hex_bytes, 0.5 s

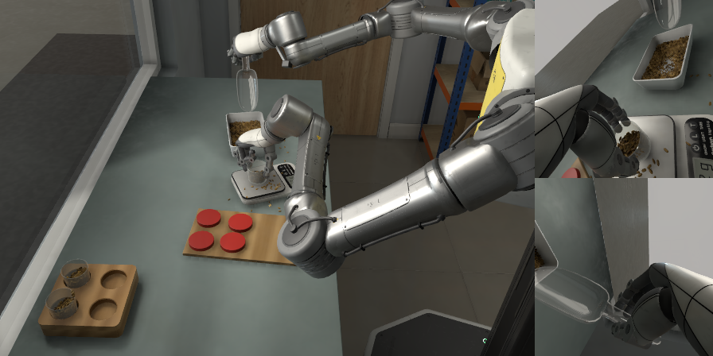R -66 656 1443, -9 68 73, -99 -2 -10, 15, tips 16 35 134, 26 66 135, 7 66 135, -11 47 60. L -28 796 1079, 0 100 0, 82 0 -57, 46, tips 13 -18 134, 26 -80 135, 7 -80 136, -11 -46 61. Base. Camera 863, 0 61 79, 100 0 0

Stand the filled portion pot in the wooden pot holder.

A847ED91E7EC73B7D7FEE80080080080080080080080080080080080057A8025808047FF66EB3980080080080C7FC801800800800800800800800800800
